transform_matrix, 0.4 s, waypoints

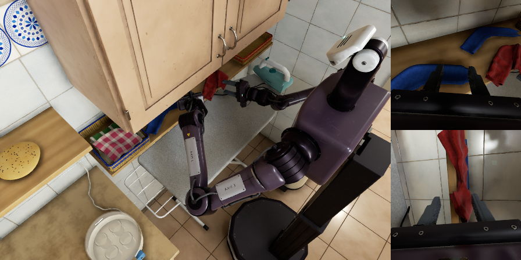R 572 -149 1131, 97 16 -19, 19 3 98, 56. L 618 94 1229, 75 -43 -50, -50 -87 0, 44. Base. Camera -3 674 2140, 41 -42 -81, -73 -68 -2
right matrix: -0.165 0.186 0.969 0.572 0.986 0.028 0.163 -0.149 0.003 0.982 -0.188 1.131; gripper: 0.056
left matrix: 0.431 -0.499 0.751 0.618 -0.250 -0.866 -0.432 0.094 0.867 -0.002 -0.499 1.229; gripper: 0.044
base: 0.000 0.000 0.000

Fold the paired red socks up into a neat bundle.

right matrix: -0.178 0.100 0.979 0.572 0.984 0.020 0.177 -0.149 -0.002 0.995 -0.102 1.133
left matrix: 0.432 -0.492 0.756 0.618 -0.246 -0.870 -0.426 0.093 0.868 -0.002 -0.497 1.229
